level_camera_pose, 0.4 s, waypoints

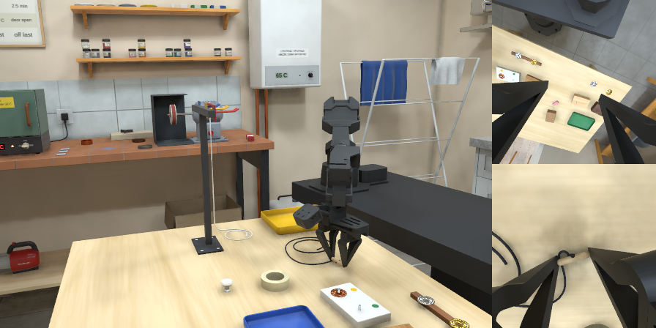R 197 410 877, 0 100 0, 52 0 -86, 38. L 498 70 472, -6 100 -2, 42 1 -91, 66. Camera 423, -1 21 98, 100 3 0
R549603469500600500552500414038 L624518368494600498542501409066

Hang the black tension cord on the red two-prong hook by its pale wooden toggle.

R548588471496600500572503431035
